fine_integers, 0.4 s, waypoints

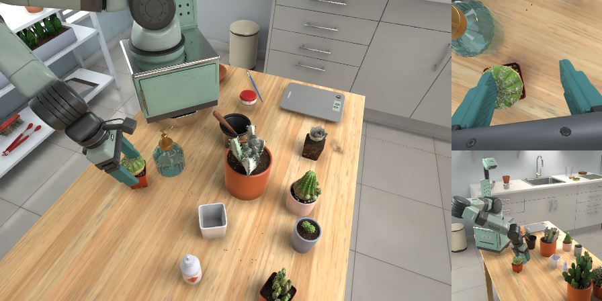R 308 -196 121, 7 35 -93, 97 -23 -2, 74. Camera 783 -153 664, -60 27 -75, 39 92 1
30830,-19637,12144,-22578,-17798,-4030,7435

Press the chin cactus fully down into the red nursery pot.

30713,-19424,13138,-22640,-17903,-4225,7440
